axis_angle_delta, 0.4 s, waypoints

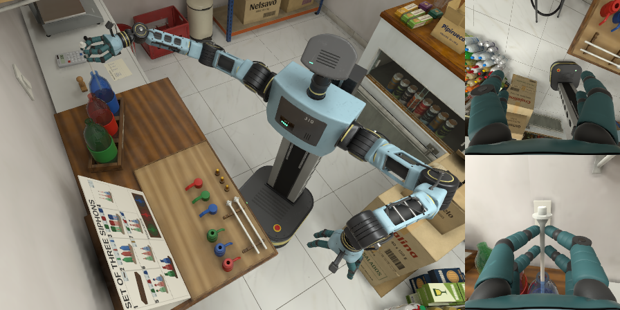R 459 -766 356, 98 -19 0, -19 -98 0, 5, tips 19 -11 131, 19 11 131, -19 10 131, -19 -11 131. L 465 345 290, 0 0 -100, 0 -100 0, 112, tips 19 66 131, 19 -66 131, -19 -66 131, -19 66 131. Base. Camera 867 230 1165, -45 -31 -84, -64 76 7

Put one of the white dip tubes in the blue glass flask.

right position: 0.0 0.0 -0.1; rotation: 0.40 0.55 0.73 0.1; gripper: 1.3; thumb: 0.0 -0.4 0.0; index: 0.0 0.4 0.0; middle: 0.0 0.4 0.0; ring: 0.0 -0.4 0.0
left position: 0.0 0.0 0.0; rotation: -0.91 -0.41 -0.02 0.1
base: 0.0 0.0 0.0
